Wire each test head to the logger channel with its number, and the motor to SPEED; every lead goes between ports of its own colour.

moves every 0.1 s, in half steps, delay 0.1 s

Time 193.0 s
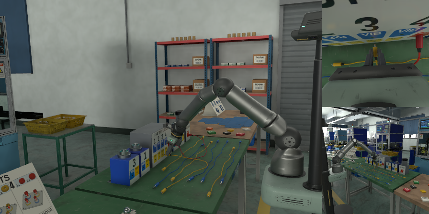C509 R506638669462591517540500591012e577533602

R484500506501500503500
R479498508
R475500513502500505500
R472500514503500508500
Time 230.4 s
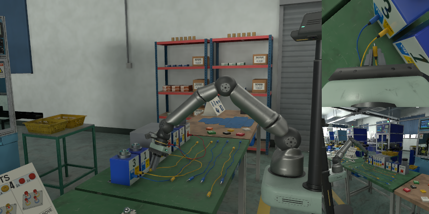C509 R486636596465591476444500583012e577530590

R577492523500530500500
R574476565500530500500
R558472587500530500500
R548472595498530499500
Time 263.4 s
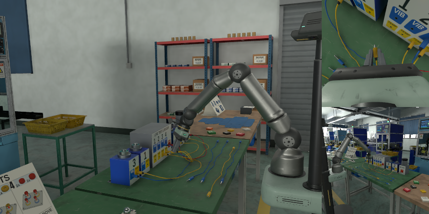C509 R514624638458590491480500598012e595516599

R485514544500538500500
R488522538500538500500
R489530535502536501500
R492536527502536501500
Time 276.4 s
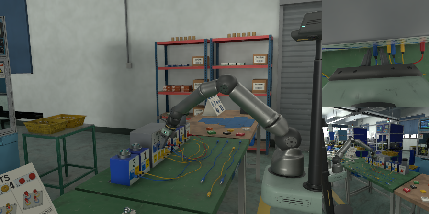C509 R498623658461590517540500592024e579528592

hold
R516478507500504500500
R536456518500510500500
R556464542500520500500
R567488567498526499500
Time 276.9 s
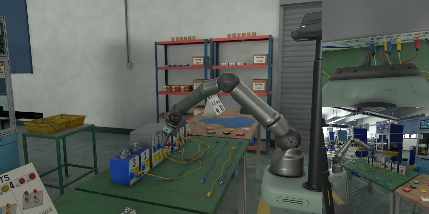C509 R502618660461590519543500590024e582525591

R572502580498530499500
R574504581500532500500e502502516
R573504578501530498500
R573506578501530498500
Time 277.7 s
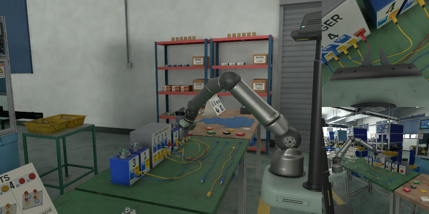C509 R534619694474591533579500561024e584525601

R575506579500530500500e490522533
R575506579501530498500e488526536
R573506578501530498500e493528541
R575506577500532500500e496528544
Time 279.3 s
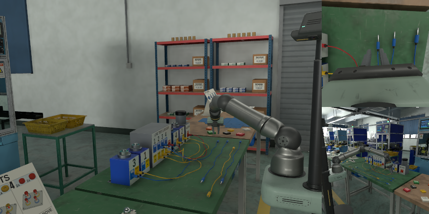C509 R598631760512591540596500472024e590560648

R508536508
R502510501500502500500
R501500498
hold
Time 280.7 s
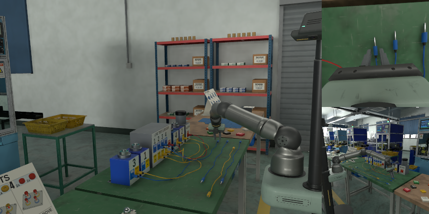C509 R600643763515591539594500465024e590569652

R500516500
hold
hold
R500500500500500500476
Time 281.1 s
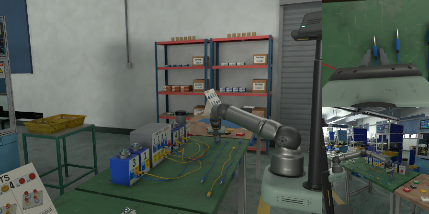C509 R600647763515591539594500465024e590571652

hold
hold
hold
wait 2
R496474498500496500500
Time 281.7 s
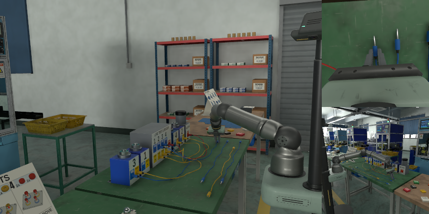C509 R600647763515591539594500465012e590571652

R493448497501488498500
R488440497501478498500
R482446496498470499500
R477448492499466497500
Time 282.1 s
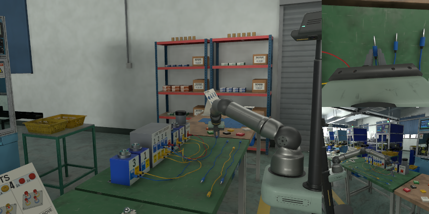C509 R598637762511590541597499477012e590564650

R472450490499464497500
R461460485499464497500
R456470481501464498500e497468481
R449478477500464500500
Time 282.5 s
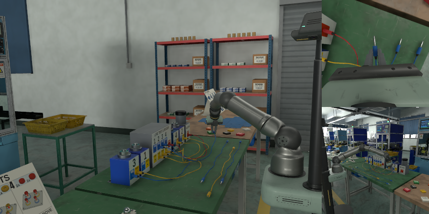C509 R591627759501591542600497504012e593554647

R449484477501464498500
R447490477501464498500
R443494475499464497500
R445498476499464497500
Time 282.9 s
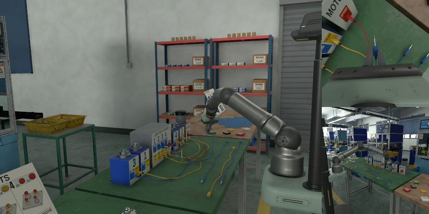C509 R579624754490590541595496532012e592548643

R445500476501464498500
R446502474500464500500
R445504476500464500500
R447506477503464499500
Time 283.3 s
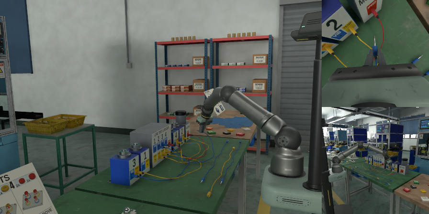C509 R567624748480591537582495557012e593545641

R446510474503464499500
R448516475501466498500
R451522478501466498500e496512505
R460536482500464500500e497520512
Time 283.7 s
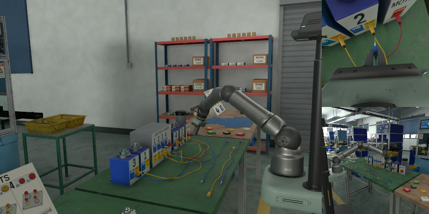C509 R555627743472590532564493577012e593545641

R467544485502464501500e503522519
R467542494502470501500e504526521
R467536501501478498500e499534522
R479522502501488498500
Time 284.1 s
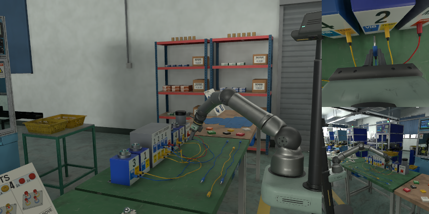C509 R547636741465590525543492590012e593550644

hold
hold
hold
R491500505
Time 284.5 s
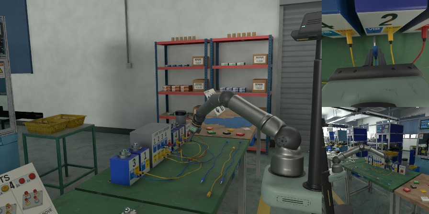C509 R546637741465590524540491591012e593552646

R483498508
R481500509
R483500508
R483500508
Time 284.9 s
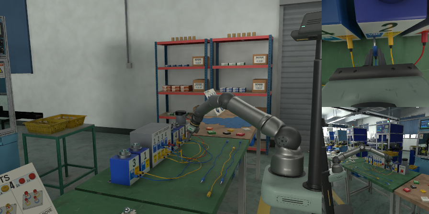C509 R542637742465590524540491591012e592555647

R481500509
R481500509
R478500510501500503500
R477500512
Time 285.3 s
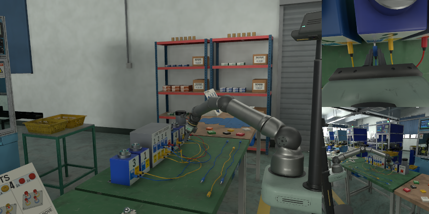C509 R539637744465591524540491591012e591560648

R475500511502500505500
R470500513504500506500
R471500511504500506500
R476500509
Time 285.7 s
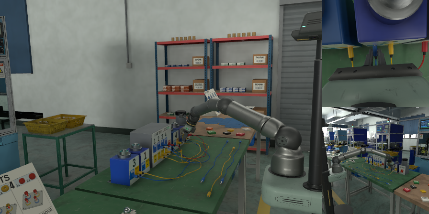C509 R536637745464590523539492592012e591563650

R481500509
R491500505504502502500
R500498500502502501500
R503498499
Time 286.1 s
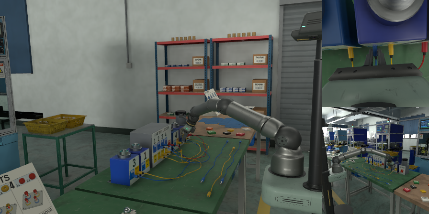C509 R536637745465590524540492591012e591564650

hold
R501498498500500500500
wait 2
R503498499500500500511
hold
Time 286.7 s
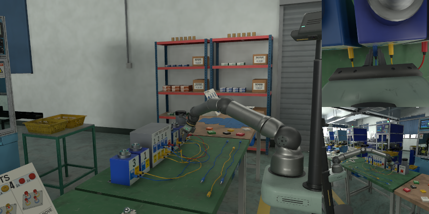C509 R536637745464590524540492591015e591563650

hold
hold
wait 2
R511476496500504500500
R524452495500512500500
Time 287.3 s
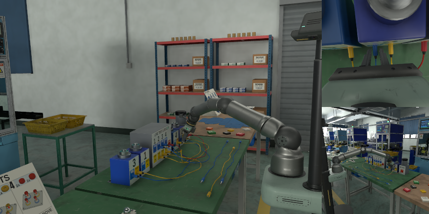C509 R536637745464590524540492591023e591562650

R539444500500524500500
R551454509498532499500
R562468514497536501500
R568482515497536501500e500476485
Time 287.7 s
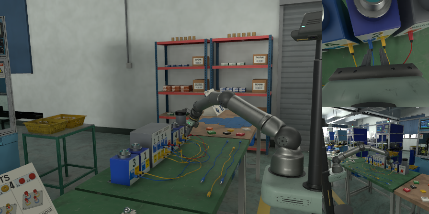C509 R544627745469590529554492583023e592552645

R572490516497536501500
R572494516499536502500
R575496518499536502500
R572500514497536501500
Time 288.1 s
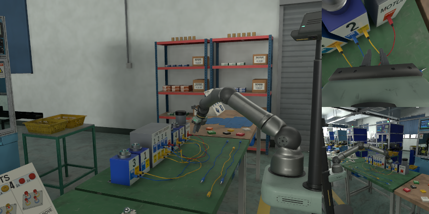C509 R560624749476590536576494565023e593547642

R573500517500538500500
R574500515500536500500
R572500514499536502500
R573500517499536502500
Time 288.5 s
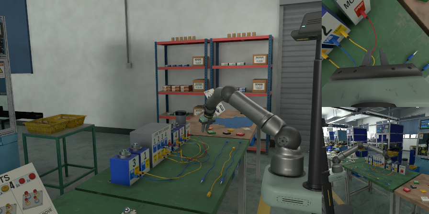C509 R576624752486591540591495542023e594545642

R574502515499536502500
R572502514499536502500e499514508
R572504514499536502500
R572508514500536500500
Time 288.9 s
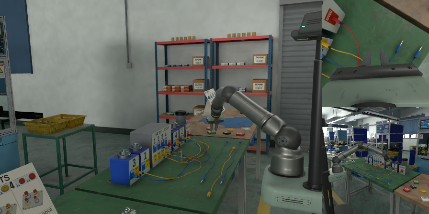C509 R593624756496591542599497515023e595547644

R573514513500536500500
R569522513499536502500
R559536511501536503500
R549550508502536501500
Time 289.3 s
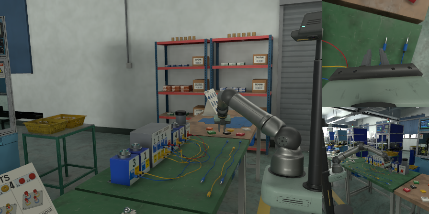C509 R608627759507591541599499487023e596551647

R531556505500530500500
R519554502499524502500
R511534500
hold
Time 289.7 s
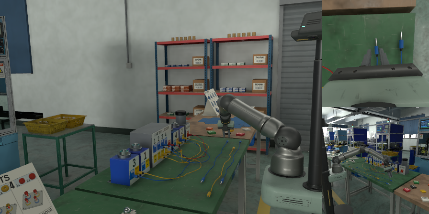C509 R616638760515591539593500464023e594560651

hold
hold
R498516499
R500532500500502500500
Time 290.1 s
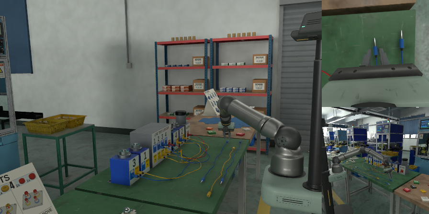C509 R617640760515591539593500463023e595561652

R500534500
R500526500e493518501
R500514500
hold
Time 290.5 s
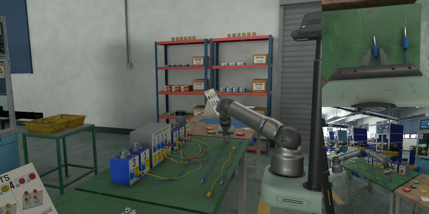C509 R617646760516591539593500462023e594564653

hold
R500500500500500500477
hold
hold
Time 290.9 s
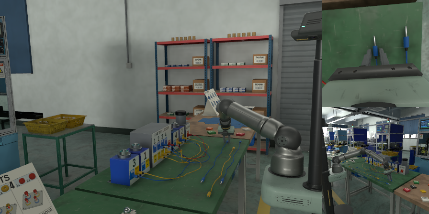C509 R617647760516591539593500462021e593565653

hold
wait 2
R491470500500494500500
R481442505500486500500
R463430505500476500500
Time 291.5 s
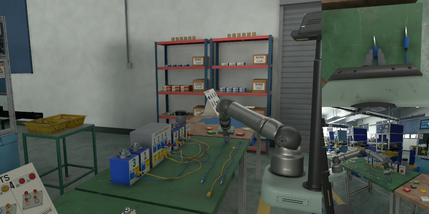C509 R616644760515591539593500464012e594563652

R447432507500468500500
R435432504500464500500
R433438499500464500500
R428452486500464500500
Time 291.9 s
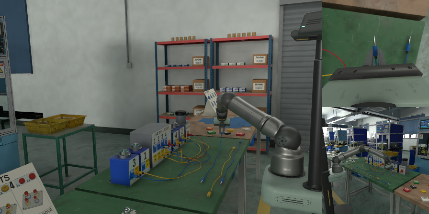C509 R605629761506591541599500486012e595554649

R423464471500464500500
R422478459500464500500e484466462
R423488451499464502500e485466460
R426498445499464502500
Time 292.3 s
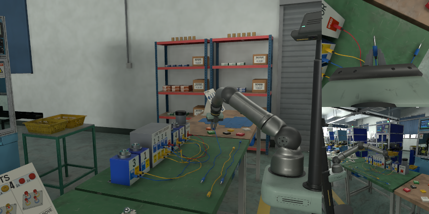C509 R589621755495591542599500514012e594547643

R427502442500464500500
R428506440500464500500
R431506439500464500500
R431506439500462500500
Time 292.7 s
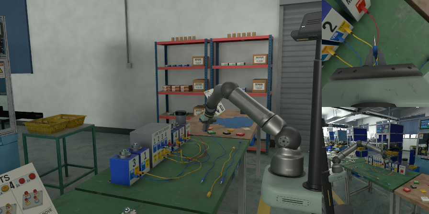C509 R572621743483591539591500541012e592539635

R431506439498462499500
R431506439498464499500e493486477
R431508439500464500500
R428514440500464500500
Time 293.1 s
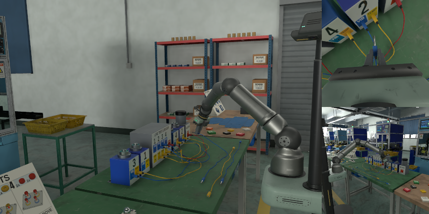C509 R557622729473591532576500565012e592534629

R433522444500464500500
R439538449497464501500
R446550459497466501500
R453554477500470500500
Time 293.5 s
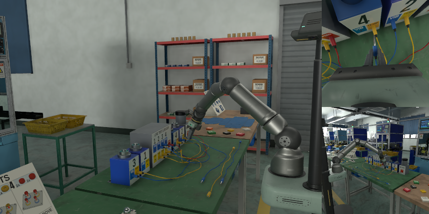C509 R542628716465591523555500583012e591533627

R458548492502478501500
R476528500500488500500
R493508501
hold
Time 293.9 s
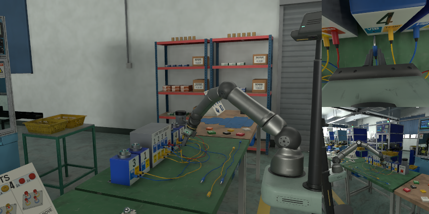C509 R533638713462591517540500592012e589539632

hold
hold
R494498504
R486498507
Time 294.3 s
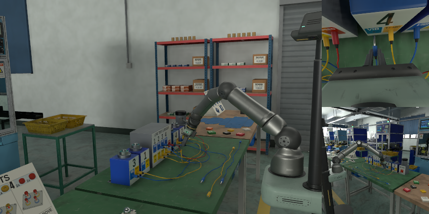C509 R533637713462591517540500592012e589540632

R482500507
R482500507
R481500509
R481500509
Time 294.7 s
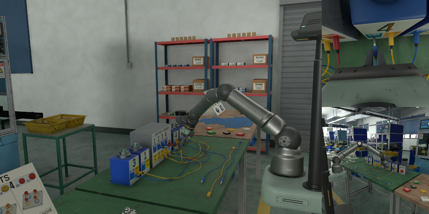C509 R530637715462591517540500592012e587542632

R482500507
R478498510501500503500
R478500510
R475500511502500505500e491514500
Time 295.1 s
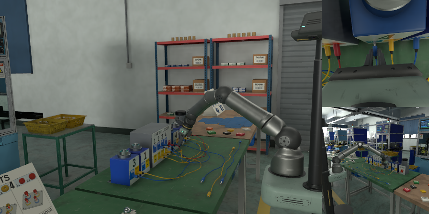C509 R527637716462591516540500592012e585545634

R473500512504502506500
R475498511504502506500
hold
hold
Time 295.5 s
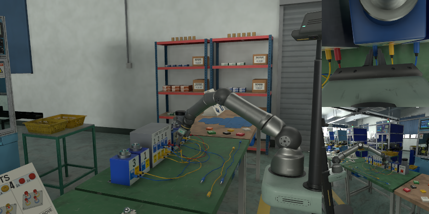C509 R524637718461591516540501592012e584548634

R492498503504500502500
R500498500503500499500
R503498499
hold
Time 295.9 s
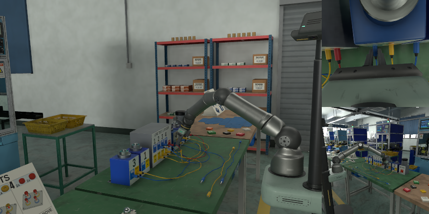C509 R524637718462591517540500592012e584547634

hold
R503498497500500500512
hold
hold
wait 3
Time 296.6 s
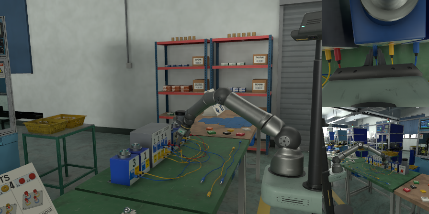C509 R524637718462591517540499592012e584547633

hold
hold
hold
hold
R508474492500496500500
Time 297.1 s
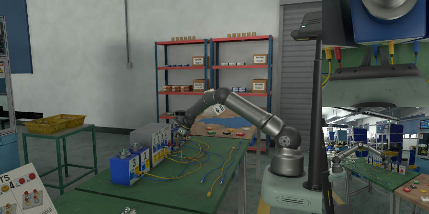C509 R525637717462591517540500592024e584547633

R515446476500490500500
R518440449500478500500
R514452423498468499500
R514468408498466499500
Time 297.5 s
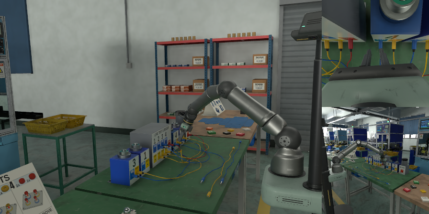C509 R528627709460591513529499596024e588538629

R516484400500466500500
R517496396500464500500
R517498396498464499500e528458462
R517500396498464499500e525462463
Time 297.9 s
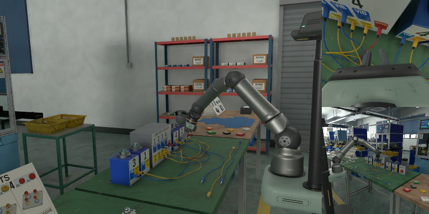C509 R531623687458591501502499600024e596525621

R517502396498464499500e526464466
R518500399500466500500
R517500396500466500500
R517500396498464499500
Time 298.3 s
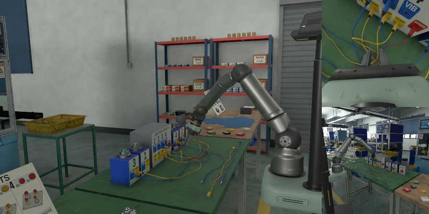C509 R535624664459591490476499597024e602516613

R519500397498464499500
R518500399498466499500
R519500397500464500500
R519500397500464500500
